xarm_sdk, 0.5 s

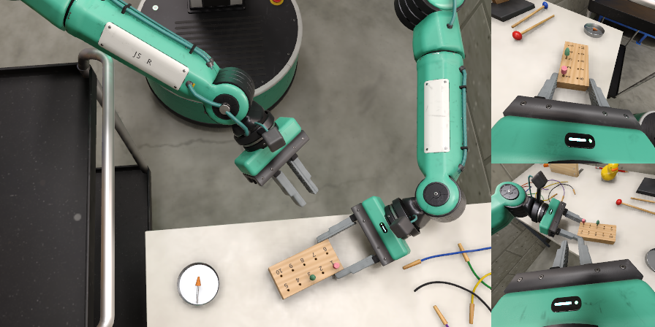R 780 121 122, 62 54 -57, 65 -76 -1, 20. L 872 174 23, 30 -82 -48, -94 -34 0, 60. Camera 991 1 912, -32 3 -95, 9 100 1
right.set_servo_cartesian([779.6, 120.9, 122.2, -179.5, -55.0, 40.2])
right.set_gripper_position(153)
left.set_servo_cartesian([872.2, 174.2, 22.7, -179.4, -61.0, -70.4])
left.set_gripper_position(462)

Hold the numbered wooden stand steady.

right.set_servo_cartesian([795.0, 133.5, 105.4, -179.4, -54.9, 37.5])
left.set_servo_cartesian([853.1, 181.9, 23.4, -179.9, -61.2, -75.9])
left.set_gripper_position(383)
